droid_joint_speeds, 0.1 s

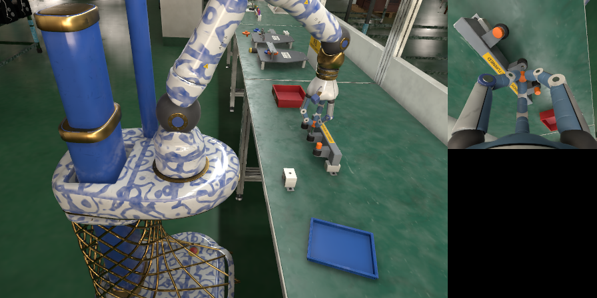R joints -7 20 18 106 -7 55 -95, 461 160 907, 1 1 -100, -54 84 1, 9, tips 0 -12 145, 11 7 144, -11 6 145. Torso joints 444. Base. Camera 178 -663 1362, 0 82 -57, 100 3 4

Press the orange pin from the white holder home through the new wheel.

[-0.02, 0.09, -0.01, 0.06, -0.04, -0.14, 0.03, 0.85, 0.000, 0.000, 0.000, 0.010, -0.011, 0.000, 0.000, 0.000, 0.000, 0.000, 0.000, 0.000, 0.00]
